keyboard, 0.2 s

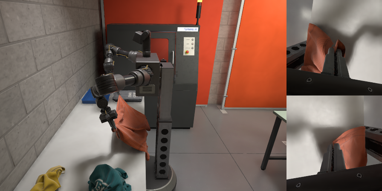R -234 718 1751, 34 94 1, 94 -34 5, 2. L -193 718 1132, 34 94 2, -94 34 -6, 3. Base. Camera 934, 0 39 92, 100 -1 0

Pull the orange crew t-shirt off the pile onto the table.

R> x2 L> x3
